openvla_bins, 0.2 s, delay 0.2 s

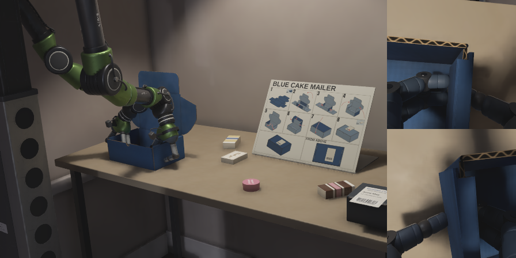R -112 121 1942, -16 93 32, -73 -33 60, 4, tips 0 -11 128, 12 10 129, -12 10 129. L -311 99 2080, -20 98 0, -75 -15 64, 4, tips 0 12 126, 12 -9 129, -12 -10 127. Base. Camera 1423, -7 -96 -26

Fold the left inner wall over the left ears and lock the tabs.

128 128 128 128 128 128 0 128 128 128 128 128 128 128 128 128 128 130 129 128 128 128 0 128 128 128 128 128 128 128 127 129 128 128 128
